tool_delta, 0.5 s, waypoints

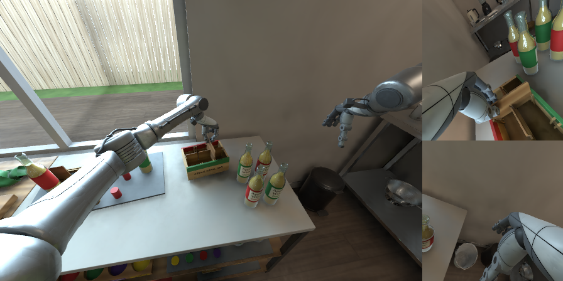R 438 356 459, -1 100 0, 22 1 98, 104, tips 9 -10 133, 25 112 135, 7 113 135, -11 113 131. L -11 544 638, -9 99 -6, -95 -10 -31, 0, tips 17 -42 134, 25 -57 134, 7 -57 133, -11 -44 72. Base. Camera 1488, 0 65 76, 100 0 0

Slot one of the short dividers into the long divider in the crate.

R500500500t500500500i500500500r500500500 L498495545500500500500t505476490i497512494m499510494r500500500 B500500500
